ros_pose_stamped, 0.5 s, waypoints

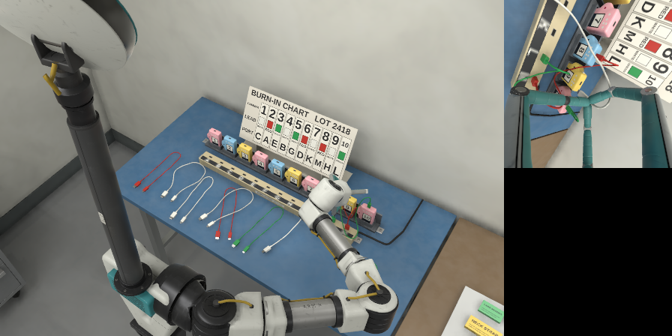R 749 -197 925, 69 4 -72, 72 0 69, 0, tips 0 -3 165, 7 3 167, -7 3 167. Base. Camera -284 -604 2300, 51 41 -75, 59 -81 -4
pose: {position: {x: 0.7487, y: -0.1972, z: 0.9255}, orientation: {x: 0.649, y: 0.663, z: 0.276, w: 0.249}}
gripper: {position: 0.0000}
thumb: {thumb_x: 0.0000, thumb_y: -0.0034, thumb_z: 0.1648}
index: {index_x: 0.0072, index_y: 0.0030, index_z: 0.1672}
middle: {middle_x: -0.0073, middle_y: 0.0032, middle_z: 0.1671}
base: {forward: 0.0000, left: 0.0000, turn_left: 0.000}

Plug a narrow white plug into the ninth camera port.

pose: {position: {x: 0.7837, y: -0.1926, z: 0.9008}, orientation: {x: 0.648, y: 0.647, z: 0.299, w: 0.268}}
thumb: {thumb_x: 0.0000, thumb_y: 0.0014, thumb_z: 0.1625}
index: {index_x: -0.0021, index_y: -0.0011, index_z: 0.1617}
middle: {middle_x: 0.0026, middle_y: -0.0017, middle_z: 0.1611}
